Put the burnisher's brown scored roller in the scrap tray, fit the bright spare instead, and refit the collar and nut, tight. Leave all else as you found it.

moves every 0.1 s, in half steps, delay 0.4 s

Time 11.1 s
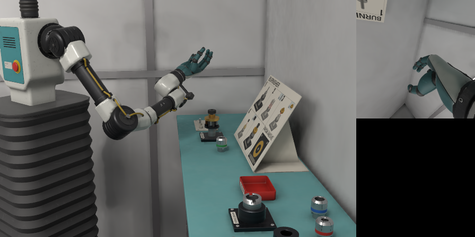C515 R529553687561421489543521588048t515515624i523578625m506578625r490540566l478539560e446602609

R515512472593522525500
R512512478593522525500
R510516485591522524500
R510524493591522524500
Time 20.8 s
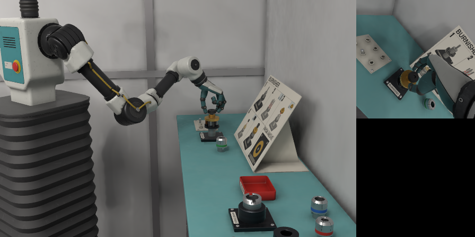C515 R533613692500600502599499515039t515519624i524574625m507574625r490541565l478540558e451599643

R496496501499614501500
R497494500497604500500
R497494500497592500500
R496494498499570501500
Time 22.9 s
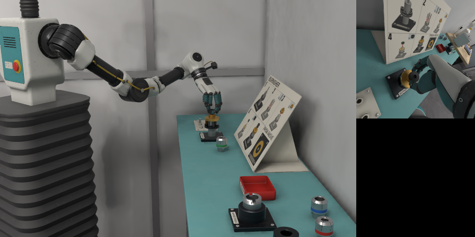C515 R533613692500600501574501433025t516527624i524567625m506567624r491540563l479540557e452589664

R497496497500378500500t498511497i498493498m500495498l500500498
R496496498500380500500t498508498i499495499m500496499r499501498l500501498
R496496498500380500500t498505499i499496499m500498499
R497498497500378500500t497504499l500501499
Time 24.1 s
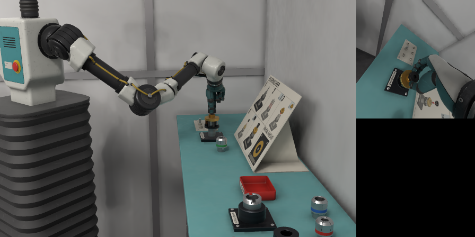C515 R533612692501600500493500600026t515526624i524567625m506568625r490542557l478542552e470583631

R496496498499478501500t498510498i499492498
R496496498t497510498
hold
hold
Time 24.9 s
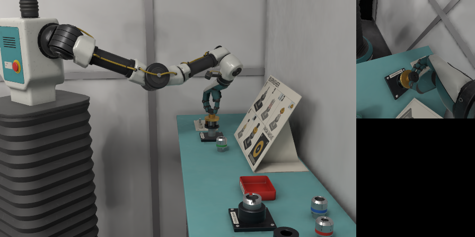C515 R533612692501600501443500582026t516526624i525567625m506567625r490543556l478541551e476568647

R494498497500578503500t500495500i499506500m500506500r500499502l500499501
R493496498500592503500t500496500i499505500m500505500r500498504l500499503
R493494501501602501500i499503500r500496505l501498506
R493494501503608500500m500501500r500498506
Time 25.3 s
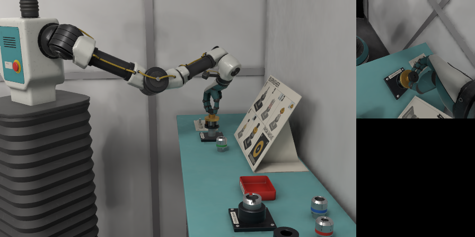C515 R534613692501600500462500592031t516523624i525570626m506570625r490543556l478541551e474576639

R494496503503610500500i500499500r500500504l500500502
R494498503501614501500m500499500r500501503l500500502
R497498503500620500500r500500502
R497496503500622500500r500500502l501499503
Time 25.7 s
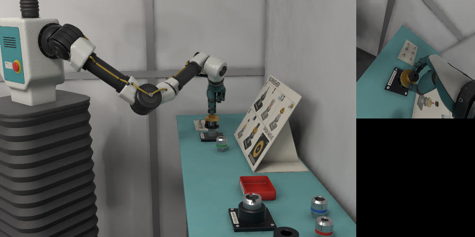C515 R533612691500600500526500597040t516520624i524575626m506575625r490540561l479539556e466588625

R497496503499622501500r500500502l500500502
R497498503499626501500
R497498503499624501500t499500500l500500501
R496498501497624500500
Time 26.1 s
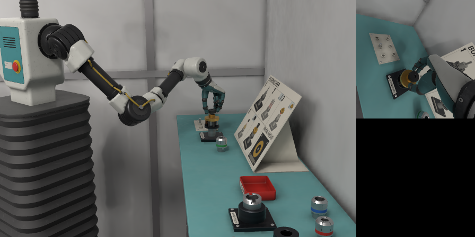C515 R533612692500600501586499550039t516520624i524574626m506574625r490540565l479539558e455598633

R496496501497624503500
R497496503497620503500
R497496503497616503500
R496494501497604503500
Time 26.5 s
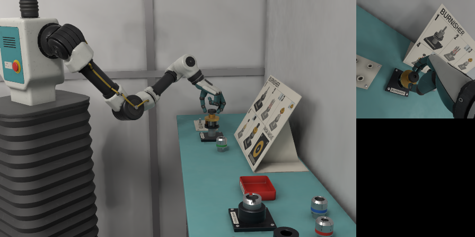C515 R533612692500600502595500470039t515520624i524574626m506574625r490540566l478539560e450596654

R496494498499590501500
R496494498500562500500
R494494497
R496494498500508500500
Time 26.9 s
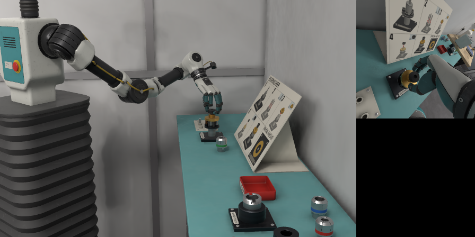C515 R533613692500600501547501412039t515520624i524574626m506574625r490540566l478539560e455581670

hold
hold
R497496500500498500500t500505500i500495500m500495500
R497496500500496500500
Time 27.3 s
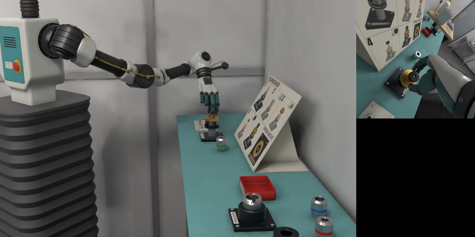C515 R533612692500600501522501402039t515520624i524574626m506574625r490540566l478539560e459572674

R497496500500490500500i500495500m500495500
R496496498500482500500t500503499m500498499
R494496500500456500500t501514497i499493498m500493498r500500498l501500498
R496498501499430499500t502523494i498488497m500489496r500500497
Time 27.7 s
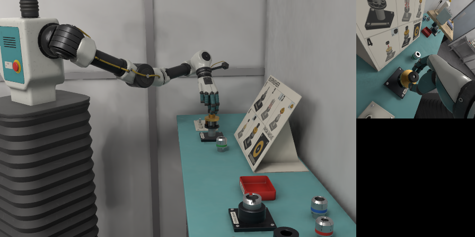C515 R533612692500600501522501403032t515523624i524570626m506570625r490540566l478539560e459572674

R496496498500406497500t501521494l501500497
R496496498501392499500t501522493i499487497m499488496r500500497l501500497
R496496498500382500500r500500497
R496496498499378499500t501520494i499488497l500500498
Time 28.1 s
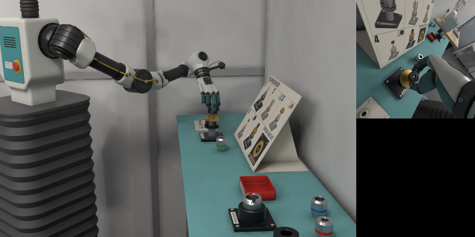C515 R533612692500600500548501412026t516527624i524568625m506568625r490540564l479539558e455581670

R496496498500378497500t501517495i498490497m500491497r500500497l500500498
R496496498500378497500t500513497i498492498m501493498l500500498
R497496500500378500500t500509498i499494499m501495499r499500497l500501498
R497496500500378500500t499507499i499495499m501496499l500501498
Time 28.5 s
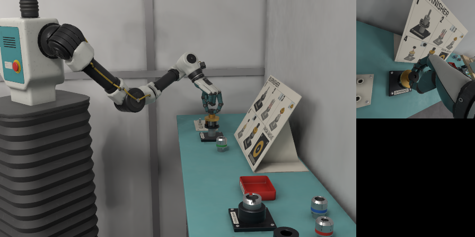C515 R533612692500600501595500469025t515527624i524567626m505568625r491540561l479539555e450595655

R497496500500380500500t499505499i499496499m500496499r500501498
R496498498501378501500t499504499m500497499l500501499
R497498497501382501500t499503499i500497499m500498499r500502500l500501500
R499496499501386501500m500497499r499501501l500501501
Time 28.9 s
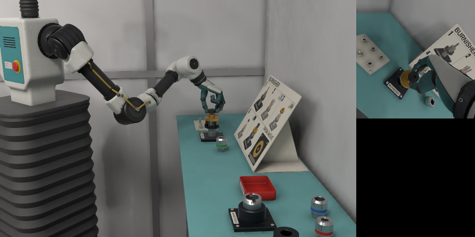C515 R533612692500600500588500548027t515526624i524568626m506568625r490540558l479540553e455598635

R499496499501392501500t500506499i500495499m500495499
R499496499501394501500t501511497i499494498m500494498
R499496499501400501500t501516496i499492498m500492497r500501499l500500499
R499496499500412500500t500515496r500501498
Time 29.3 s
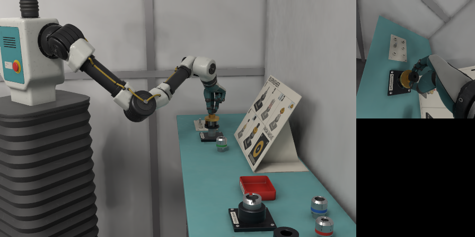C515 R533612692501600499527500596028t515525624i524568625m506569625r490542558l478541552e466588626

R497496500500428500500t500516496i499491498m500492497
R496496498500454500500l500501499
Rt500515496
R496496498m500493498
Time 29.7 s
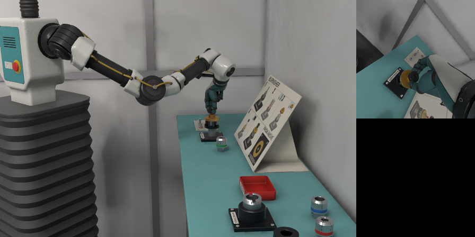C515 R534612692501600501461500592026t515526624i524568625m506568625r490542557l478541552e474575640

Rt500513497i498492498
Ri498493498
Rt500512497m500493498
Rt500509498i499495499m500495499
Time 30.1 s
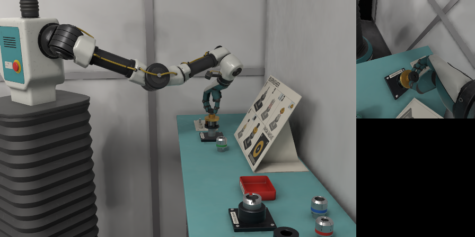C515 R533612692500600501444499583026t515526624i524567625m506568625r490543556l478542551e476568646

R496496498500504500500t500503500i500498500m500498500
R496496498500510500500t500499500i500501500m500501500
R496496498500534500500t500497500i500503500m500503500
R496498498500558500500t500495500i500505500m500505500
R494498497500578500500m500504500
R494496500500592500500t500498500
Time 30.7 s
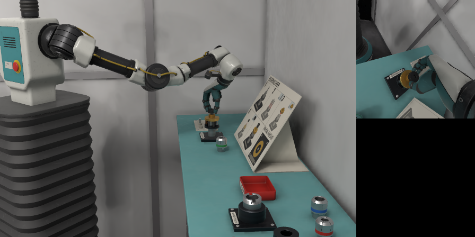C515 R533612692500600501446500584028t515525624i524568626m506569626r490543556l478542551e475570645

R494494500501600501500t500499500i500501500r500499502l501498502
R494496503503608500500r500498507l500499503
R494496503503610500500t500499500l500499504
R494498503501614501500r500499503l500499503
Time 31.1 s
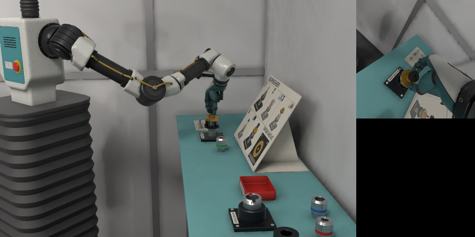C515 R533612691501600500490500600037t515521624i524573626m506574626r490543556l478542551e470582631

R497496503500620500500r500500502l502498504
R497498503500622500500r500500502l501498503
R497498503500624500500l501499503
R496498501499624501500r500500502
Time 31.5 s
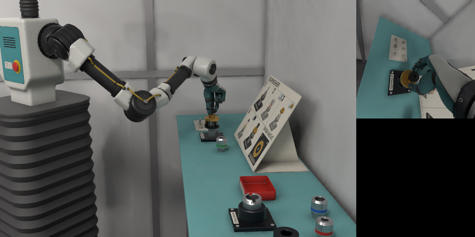C515 R533612691500600501560499580038t515520624i524574626m506574626r490541563l478540555e461593626

R497496503497624503500
R497498503497624503500
R497498503496622501500
R496496501496620501500
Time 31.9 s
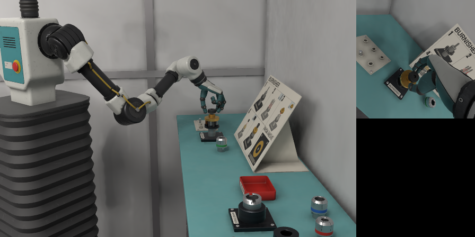C515 R533612692500600502599500511038t515520624i524574626m506574626r490540565l479538559e451599644

R496494501499616501500
R496494501499606501500
R497494500499590501500
R496494498499560501500
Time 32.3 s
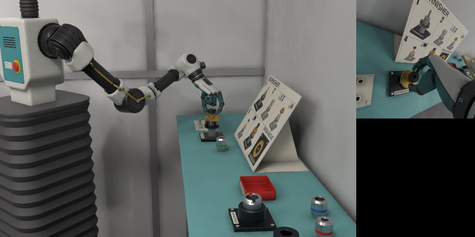C515 R533612692500600501576501435039t515520624i524574626m506574626r490540566l479539559e452590663

R494494497500530500500
hold
hold
hold
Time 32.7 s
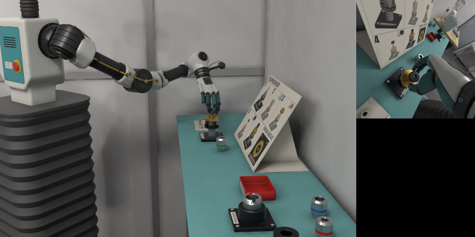C515 R533612692500600501525500403039t515520624i524574626m506574626r490540566l479539559e459572674

R497496500500498500500t500505500i500494500m500494500
R499496501500496500500
R497496500500490500500
R497496500500482500500m500498499
R497496500500456500500t501513497i499492498m500493497r500500498l500501499
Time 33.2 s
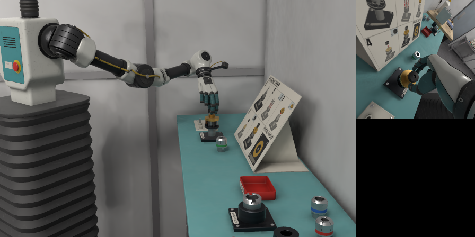C515 R533612692500600501521501402038t515520624i524573626m506574626r490540566l479539559e459572674

R496496501499430499500t502524492i498487496m500489495r500500497l501500497
R494496500500406497500t502524492i498487496m500489496
R496496498501390499500t502522493i498487496m500488496r500500497l501501497
R496496498500382500500t501519494m500489496r500500497l501500497
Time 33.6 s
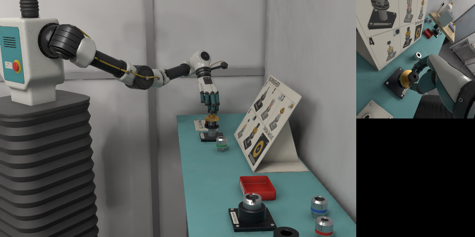C515 R533612692500600501530501405029t515524624i524569626m506568625r490540566l479539559e457576672

R496496498499380499500t501518495i499488497m500490497l500500498
R496496498499380499500t500515496i499490498m500492498r500500497l500500498
R496496498500378497500t500513497i499492498m500493498l500501498
R497496500501378499500t499511497m500494498r500501497
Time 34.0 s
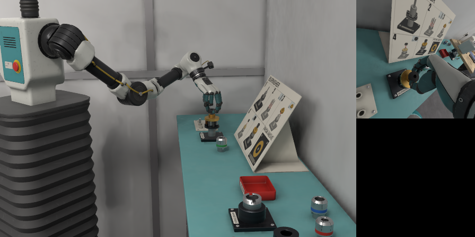C515 R533612692500600501582501442025t516527624i524568625m506567625r490540562l479539556e450593660

R497496500500376500500t499508498i499494498m500495498l500501498
R497496500500376500500t499507499i499495499m500496499r500501498
R496496498501380501500r500501499l500501499
R496496498501382501500t500510498i499493499m500495499
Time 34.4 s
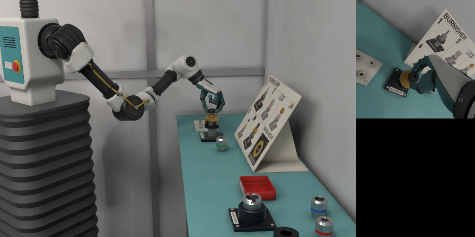C515 R533612692501600500598499519026t516526624i524568625m507567625r490540559l479540553e453599640

R497496497501386501500r499501499l500501500
R499496499501392501500t500508498i499494498r499501499
R499496499501396501500t500506499i499495499m500496499
R499496499500400500500t500504499i499496499m500497499r500501500
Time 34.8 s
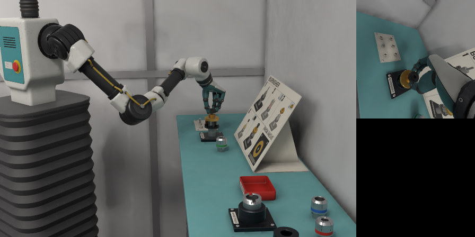C515 R533612692501600500553500585027t515526624i524568626m506568625r490541557l478541551e463591625

R499496499500412500500t499504499i499497499r500500501l501500501
R496496498500426500500t499503499m500498499r500500502l501499502
R496496498500454500500t499505499i499496499
Rt499508498i499494499m500495499
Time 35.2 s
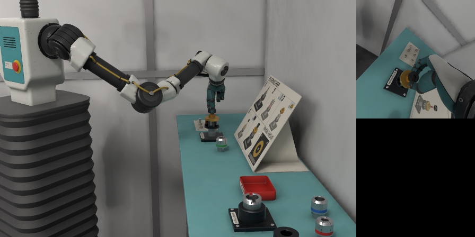C515 R533612692501600500483500599027t515526624i524568626m506568626r490542556l478542551e472579635

Rt499514496i499491498m500493498r500500499
Rt500516496i499490498m500492498l500501499
Rt500515496r500501498
R496496498500502500500t500507499i499496499m500496499r500500499
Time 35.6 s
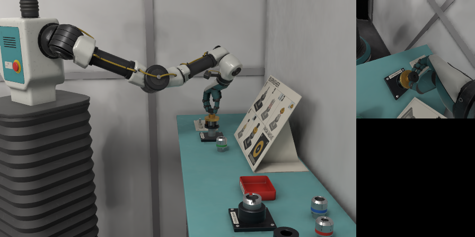C515 R534612692500600501444499583028t516525624i524568625m506568625r490542558l479541553e476568646

R496496498500506500500t500499500i499500500m500500499r500500501l500499501
R496496498500522500500t500498500i500503500m500502500l500499501
R496496498500548500500t500496500i500504500m500504500
R496496498500568500500t501496500i500505500m500504500
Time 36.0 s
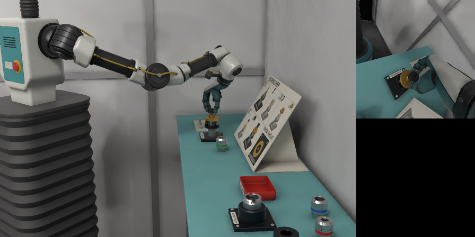C515 R534612692500600501444499583026t515526624i525567626m506567626r490543557l478542552e476568646

R494496497500584500500t501498500i500503500m500503500
R494496500500596500500t500499500i500502500m500503500r500499502l501500502
R493496501501604501500t500499500r500500502l500500502
R493496504503608500500i499501500r500500502
